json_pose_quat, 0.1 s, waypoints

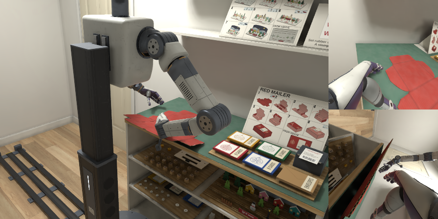R 290 -104 962, 94 1 -34, 0 100 3, 96, tips 15 -12 123, 21 106 124, 4 106 125, -12 107 122, -28 104 102. L 529 234 924, -15 -73 -66, -99 11 10, 96, tips 15 12 123, 21 -106 124, 4 -107 125, -13 -107 122, -28 -104 102. Base. Camera -675 -896 1590, 69 60 -40, 67 -74 4
{"right": {"position": [0.290, -0.104, 0.962], "rotation": [0.573, 0.010, 0.819, 0.013], "gripper": 0.096, "thumb": [0.015, -0.012, 0.123], "index": [0.021, 0.106, 0.124], "middle": [0.004, 0.106, 0.125], "ring": [-0.012, 0.107, 0.122], "little": [-0.028, 0.104, 0.102]}, "left": {"position": [0.529, 0.234, 0.924], "rotation": [0.334, 0.622, -0.668, 0.237], "gripper": 0.096, "thumb": [0.015, 0.012, 0.123], "index": [0.021, -0.106, 0.124], "middle": [0.004, -0.107, 0.125], "ring": [-0.013, -0.107, 0.122], "little": [-0.028, -0.104, 0.102]}, "base": [0.000, 0.000, 0.000]}

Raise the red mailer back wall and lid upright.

{"right": {"position": [0.323, -0.104, 0.898], "rotation": [0.570, 0.003, 0.821, 0.015], "index": [0.020, 0.105, 0.124], "ring": [-0.013, 0.107, 0.122]}, "left": {"position": [0.535, 0.234, 0.906], "rotation": [0.354, 0.613, -0.663, 0.242], "index": [0.021, -0.105, 0.125]}}
